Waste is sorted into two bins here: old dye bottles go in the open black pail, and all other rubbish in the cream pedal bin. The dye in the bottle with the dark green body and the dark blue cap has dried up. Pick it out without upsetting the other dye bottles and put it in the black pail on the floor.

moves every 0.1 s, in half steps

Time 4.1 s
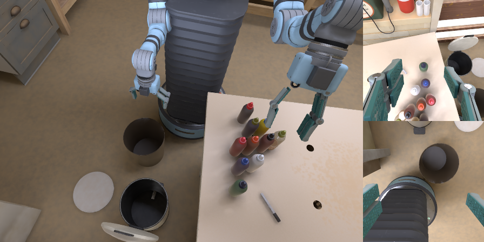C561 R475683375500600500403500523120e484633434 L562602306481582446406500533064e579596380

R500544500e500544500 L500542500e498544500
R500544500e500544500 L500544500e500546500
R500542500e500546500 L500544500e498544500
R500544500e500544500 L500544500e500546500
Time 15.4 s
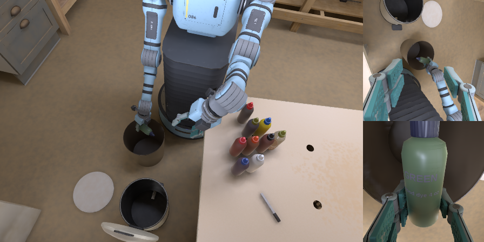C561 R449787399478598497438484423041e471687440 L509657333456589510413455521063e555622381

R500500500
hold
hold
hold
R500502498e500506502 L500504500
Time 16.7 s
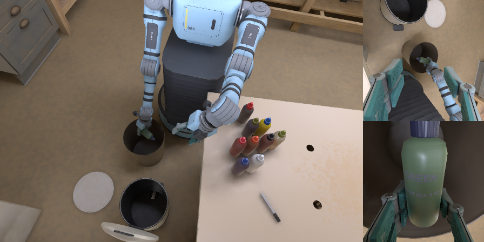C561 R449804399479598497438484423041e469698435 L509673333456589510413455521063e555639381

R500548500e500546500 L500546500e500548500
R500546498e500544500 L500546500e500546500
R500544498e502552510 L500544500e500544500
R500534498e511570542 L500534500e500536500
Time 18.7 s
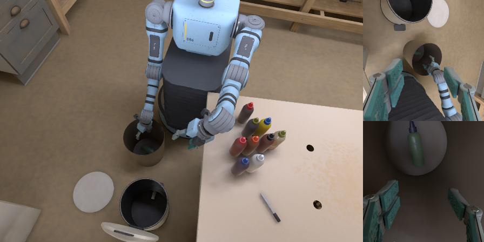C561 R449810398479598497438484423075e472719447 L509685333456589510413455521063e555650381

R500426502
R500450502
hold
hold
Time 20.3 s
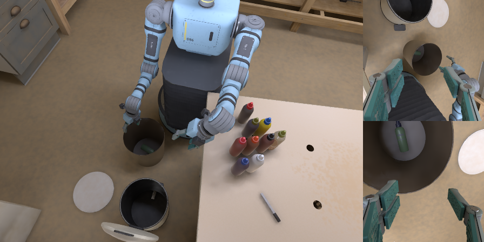C561 R438771391479598497438484423075e465720451 L509685333456589510413455521063e555650381

R498498500
hold
hold
hold
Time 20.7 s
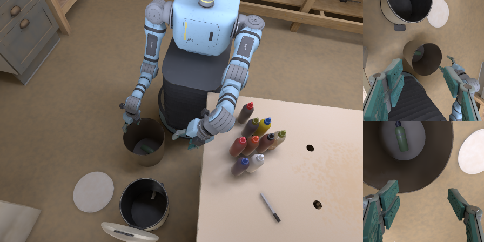C561 R437771391479598497438484423075e465719451 L509685333456589510413455521063e555650381

hold
hold
hold
hold
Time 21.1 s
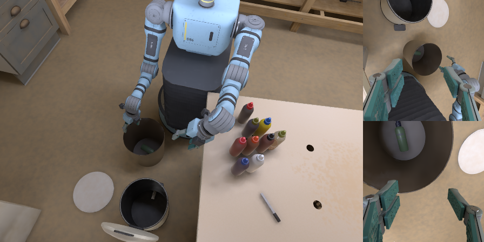C561 R437771391478598497438484423075e465719451 L509685333456589510413455521063e555650381

done
